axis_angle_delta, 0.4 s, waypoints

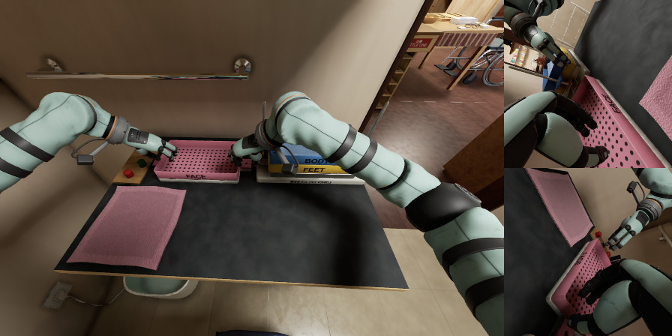R 563 43 112, 30 0 -95, 6 100 2, 24, tips 13 21 105, 18 57 105, 4 58 105. L 583 278 103, 31 -1 -95, -6 100 -3, 24, tips 13 -21 104, 18 -58 105, 3 -58 105. Base. Head 3 32. Camera 232 6 470, 66 4 -75, 5 -100 -1

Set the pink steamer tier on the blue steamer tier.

right position: 4.0 3.0 -3.3; rotation: -0.24 -0.01 0.97 3.6; gripper: 2.4; thumb: 0.0 0.0 0.0; index: 0.0 0.0 0.0; middle: 0.0 0.0 0.0
left position: 2.0 4.9 -2.6; rotation: 0.42 0.08 -0.90 3.8; gripper: 2.5; thumb: 0.0 0.0 0.0; index: 0.0 0.0 0.0; middle: 0.0 -0.1 0.0
base: 0.0 0.0 0.0
head: 0.0 -0.1
